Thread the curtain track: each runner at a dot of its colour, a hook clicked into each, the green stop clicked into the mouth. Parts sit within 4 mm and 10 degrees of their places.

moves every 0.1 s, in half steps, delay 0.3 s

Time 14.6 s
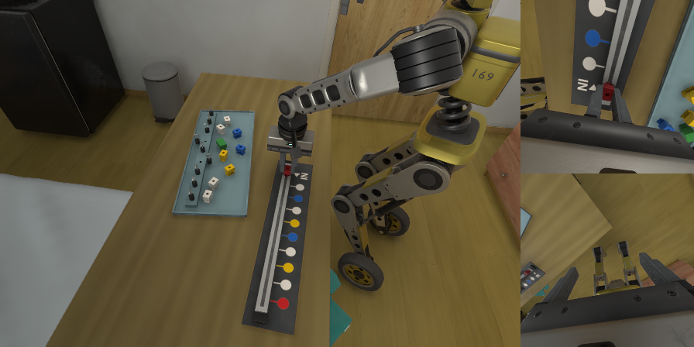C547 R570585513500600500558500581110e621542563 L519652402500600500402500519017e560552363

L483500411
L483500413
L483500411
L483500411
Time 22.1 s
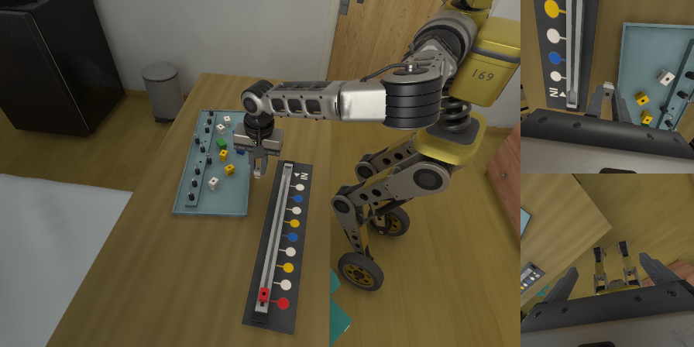C547 R570585513500600500558500581110e621542563 L502644396500600499402500521017e559564360

L533514515
L514516506
L504512502
hold
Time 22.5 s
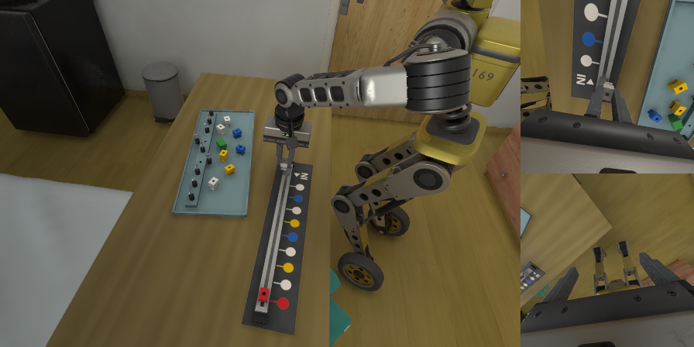C547 R570585513500600500558500581110e621542563 L518645403500600500402500519017e564557359

hold
hold
L500510500
L500520500
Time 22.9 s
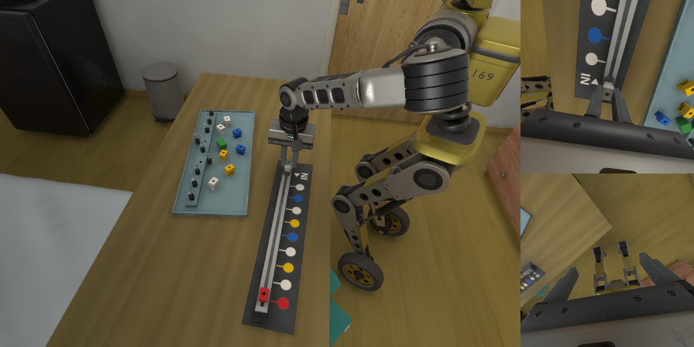C547 R570585513500600500558500581110e621542563 L520647404500600500402500519017e564557359

L500520500
L498514500
L500508502
L500504500
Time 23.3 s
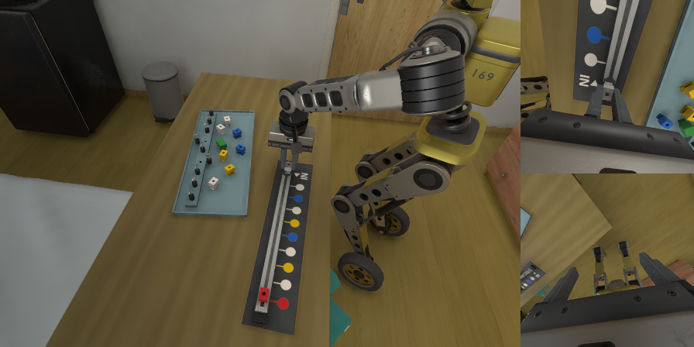C547 R570585513500600500558500581110e621542563 L520650404500600500402500519017e563558359

L498502490
L495502478
L493500460
L490500440
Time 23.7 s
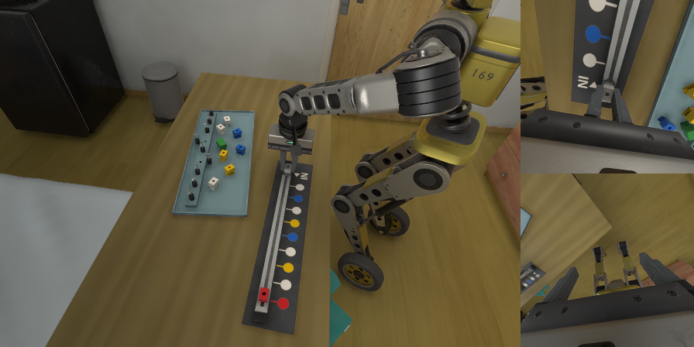C547 R570585513500600500558500581110e621542563 L520652404500600500402500519017e562559359

L486500424
L483500415
L483500411
L483500411
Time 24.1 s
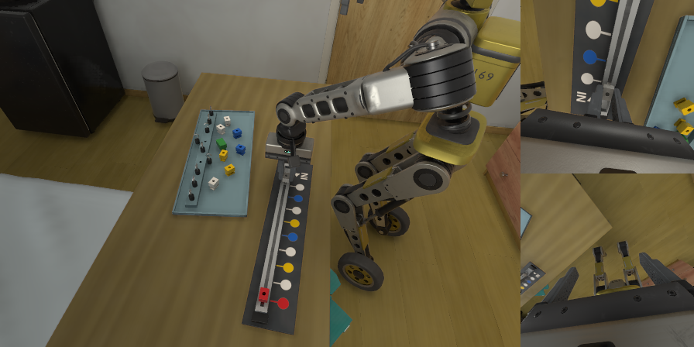C547 R570585513500600500558500581110e621542563 L518652394500600500402500519017e565556359

L483500411
L483500411e512514490
L483500411
L483500413
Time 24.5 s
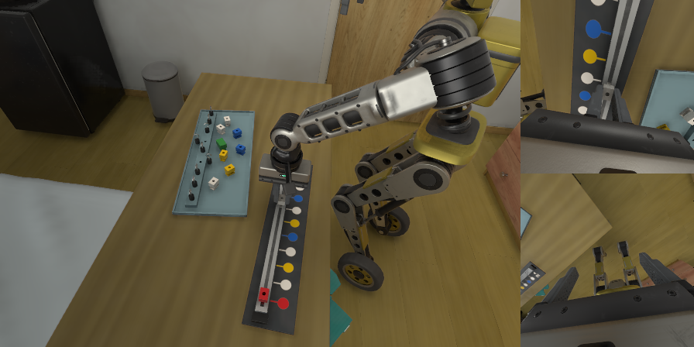C547 R570585513500600500558500581110e621542563 L514652374500600500402500519017e569554358

L483500413
L483500413500500500500
L483500413
L483500413
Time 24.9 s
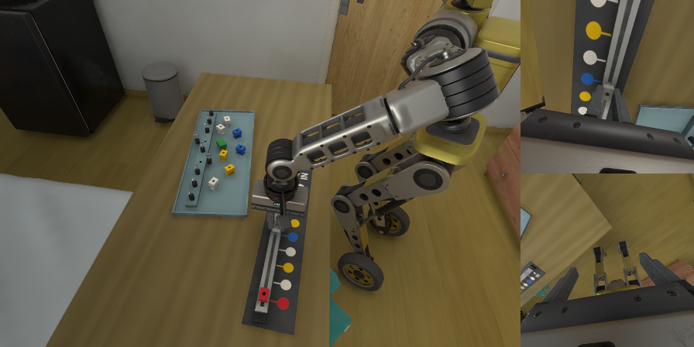C547 R570585513500600500558500581110e621542563 L510651355500600500402500519017e571557356

L485500420
L488500432
L490500452
L493500472
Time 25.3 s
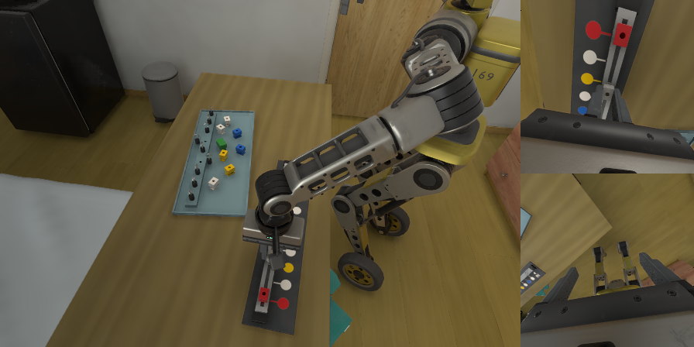C547 R570585513500600500558500581110e621542563 L507652336500600500402500519017e568563355

L498500486
hold
hold
hold
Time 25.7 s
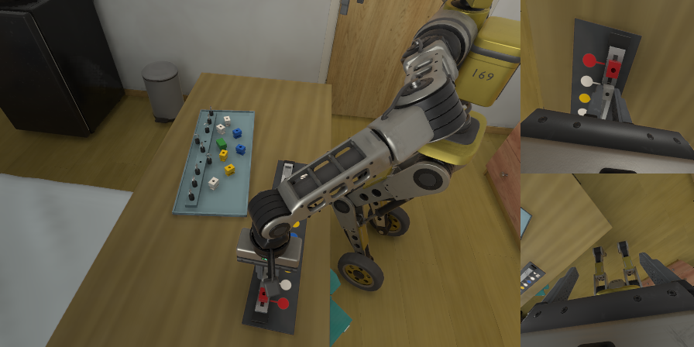C547 R570585513500600500558500581110e621542563 L505651327500600500402500519017e564567356

L500500500500500500511
hold
hold
hold
L500492500
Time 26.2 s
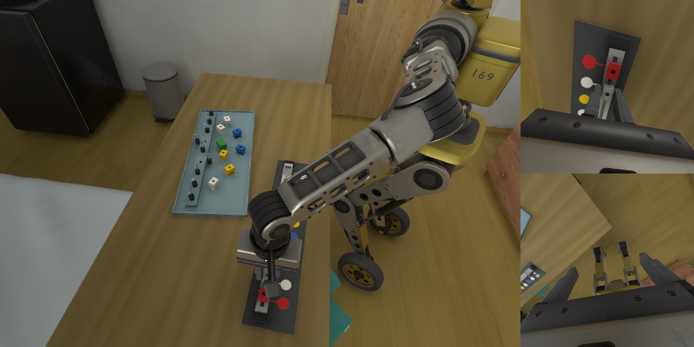C547 R570585513500600500558500581110e621542563 L505651326500600500402500519028e564568356

L500480500
L498470506500502500500
L495466516500508500500
L489472532500512500500
L482486555500518500500
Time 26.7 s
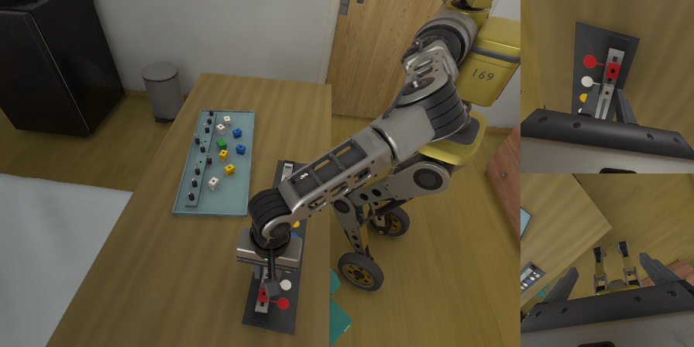C547 R570585513500600500558500581110e621542563 L505650326500600500402500519028e565567356

L474496575500520500500
L471500587500520500500
L471502591500522500500
L471500591500522500500e484510505
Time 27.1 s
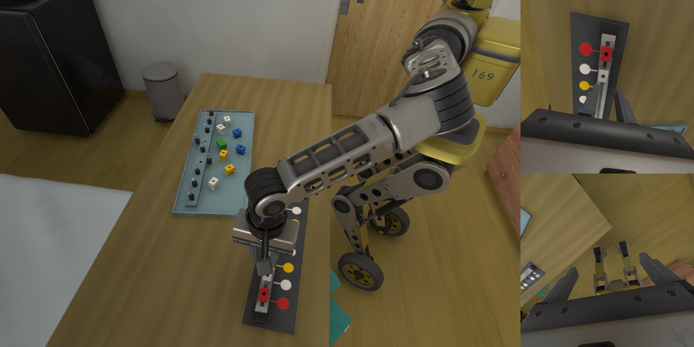C547 R570585513500600500558500581110e621542563 L502644334500600500404500528028e566564356

L471500591500520500500e478518505
L469500593502520500500e474522507
L469500593502522500500e470526509
L469500591500522500500e466534511
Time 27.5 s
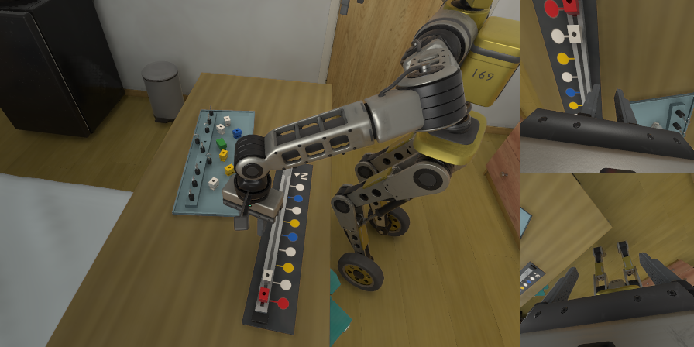C547 R570585513500600500558500581110e621542563 L496644353500600499410500543028e564564357

L471500591500520500500
L471500593500520500500
L471502591500520500500
L469502589500520500500
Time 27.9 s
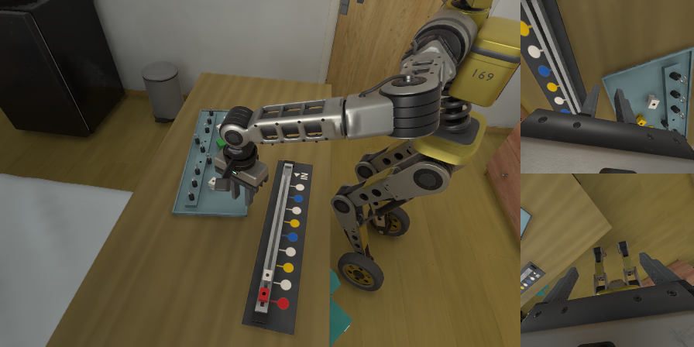C547 R570585513500600500558500581110e621542563 L489644373500600500418500557028e557570359

L473504581500522502500
L478508565500522502500
L487512542500518500500
L493512520502512500500
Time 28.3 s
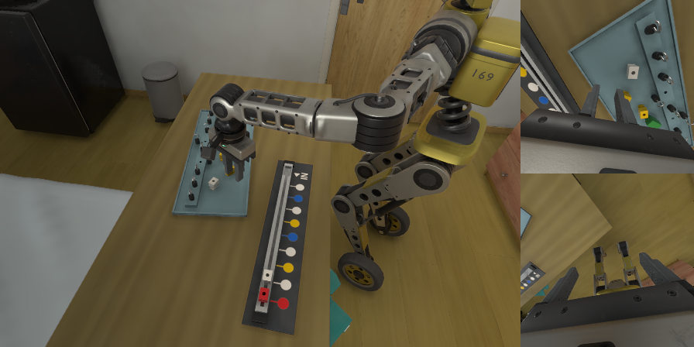C547 R570585513500600500558500581110e621542563 L483644393500600500427501569028e548581364

L498508506
L500504502500502500500
hold
hold
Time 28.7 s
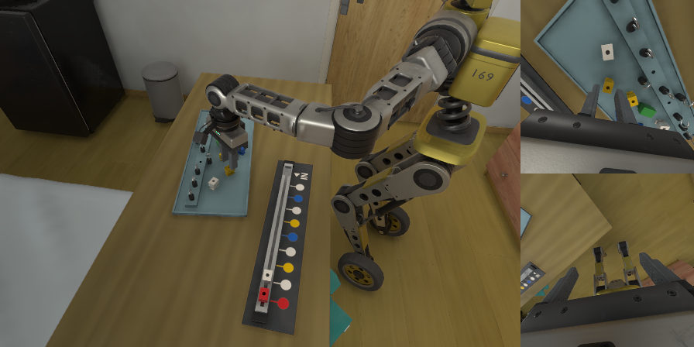C547 R570585513500600500558500581110e621542563 L480646403500600500437500578028e543588369

hold
L500512498
L500524498
L500526500500502500500
